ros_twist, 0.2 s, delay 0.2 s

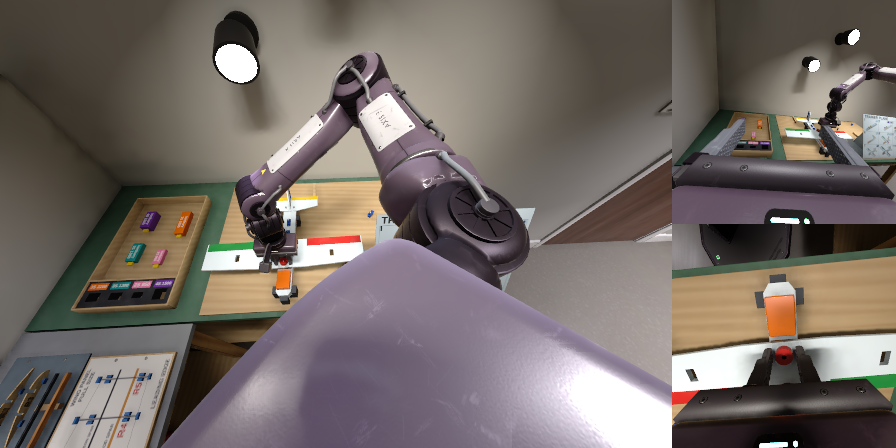R 408 -204 100, 0 0 -100, 77 64 0, 32. L 449 398 402, 48 -88 -7, -87 -48 11, 110. Base. Head -53 55. Camera 98 -56 731, 34 -46 -82, -80 -60 0

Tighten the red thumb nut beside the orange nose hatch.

right_twist: {linear: {x: -0.001, y: -0.002, z: -0.003}, angular: {x: 0.00, y: -0.01, z: -1.41}}
right_gripper: {position: 0.010}
left_twist: {linear: {x: 0.000, y: 0.000, z: 0.000}, angular: {x: 0.00, y: 0.00, z: 0.00}}
left_gripper: {position: 0.110}
cmd_vel: {linear: {x: 0.000, y: 0.000}, angular: {z: 0.00}}
head: {pan: 0.00, tilt: 0.00}
